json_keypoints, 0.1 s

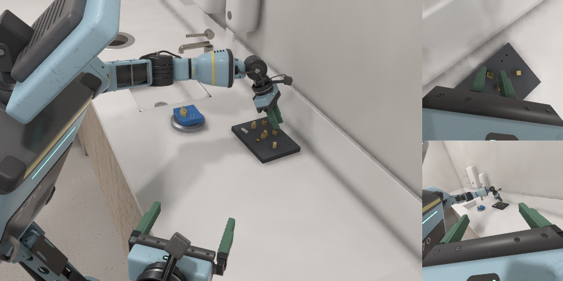R 489 -151 400, 3 100 -7, 100 -3 1, 110. L 577 644 66, 48 -9 -87, -19 -98 0, 28. Base. Camera 604 -612 917, -16 78 -61, 97 23 5
{"right": {"points": [485.5, -270.8, 408.4, 423.9, -149.3, 399.5, 553.9, -152.9, 400.3]}, "left": {"points": [520.0, 654.7, 171.4, 572.7, 620.6, 66.3, 581.8, 667.4, 66.5]}, "base": [0.0, 0.0, 0.000]}

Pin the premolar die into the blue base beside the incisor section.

{"right": {"points": [485.1, -270.7, 408.7, 423.4, -149.2, 399.8, 553.4, -152.8, 400.7]}, "left": {"points": [520.0, 654.3, 168.9, 573.0, 621.2, 63.7, 582.0, 668.0, 64.3]}}
